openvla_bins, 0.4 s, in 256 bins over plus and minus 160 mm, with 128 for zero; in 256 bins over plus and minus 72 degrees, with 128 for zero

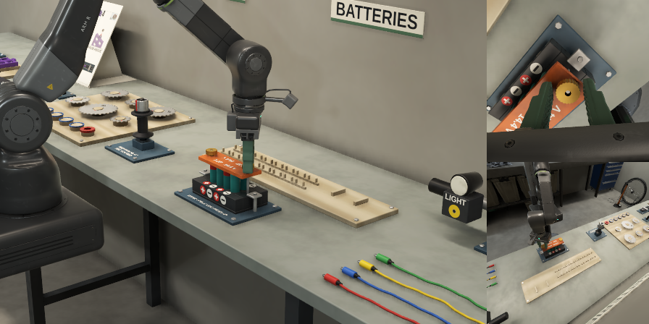R 11 5 1724, -1 94 33, -7 33 -94, 33. Camera 693, 1 -94 -34

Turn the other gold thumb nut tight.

127 128 128 128 111 122 22
